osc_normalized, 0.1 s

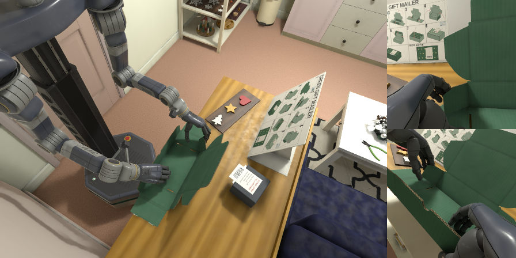R 438 -76 15, 0 34 -94, 89 42 16, 52, tips 15 14 124, 21 81 125, 5 81 125, -11 82 120, -28 77 109. L 517 125 52, 28 -39 -88, -89 -44 -8, 63, tips 15 -8 125, 20 -86 125, 4 -84 125, -12 -84 121, -27 -82 111. Base. Camera 721 -342 933, -23 49 -84, 88 48 3

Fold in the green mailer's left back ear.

[0.000, 0.000, 0.000, 0.000, 0.000, 0.000, -0.05, 0.000, 0.000, 0.000, 0.000, 0.000, 0.000, 0.000, 0.000, 0.000, 0.000, 0.000, 0.000, 0.000, 0.000, 0.000, -0.035, -0.089, -0.006, 0.028, 0.014, 0.000, -0.26, 0.000, 0.000, 0.000, 0.005, 0.019, 0.000, 0.000, 0.000, 0.000, 0.000, 0.022, 0.000, -0.004, 0.023, -0.004, 0.000, 0.000, 0.000]
